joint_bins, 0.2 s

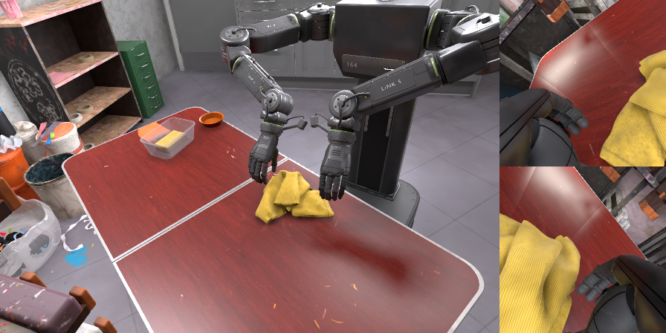R joints 89 38 -108 104 46 -59 78, 564 -116 49, 0 0 -100, 100 8 0, 46, tips 13 10 105, 18 68 105, 3 69 105, -10 69 102, -23 71 92. L joints 105 21 -123 100 59 -64 103, 566 66 79, -1 0 -100, -98 -19 1, 46, tips 13 -10 104, 18 -68 105, 3 -69 106, -10 -69 102, -23 -71 92. Torso joints 570. Base. Camera 1132 304 619, -61 -52 -60, -59 80 -10

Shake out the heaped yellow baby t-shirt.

129 126 124 126 127 130 132 146 128 128 128 128 128 128 128 128 128 128 128 128 128 128 128 121 123 124 122 121 131 136 145 128 128 128 128 128 128 128 128 128 128 128 128 128 128 128 128 128 128 128
